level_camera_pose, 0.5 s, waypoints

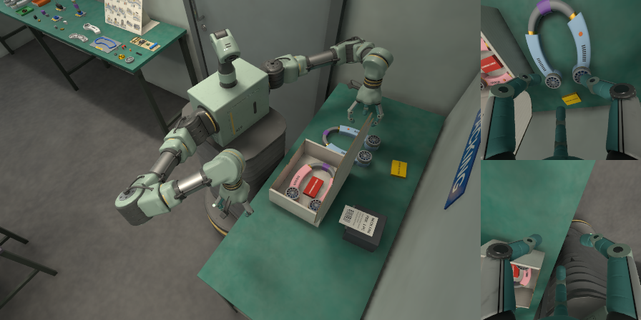R -96 849 424, 0 100 0, -68 0 74, 68, tips 0 -42 147, 37 21 147, -36 21 147. L 406 862 787, 0 98 -18, 39 17 91, 70, tips 0 43 146, 37 -22 147, -37 -22 147. Base. Camera 1038, -8 81 58, 99 10 0
R476712356500600500432500574068t500500500i500500500m500500500 L602716447500598482539517591070t500500500i500500500m500500500 B500500500

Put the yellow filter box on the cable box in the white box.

Rt500499500 L628730431501600491536508593070i500501500m500501500 B500500501
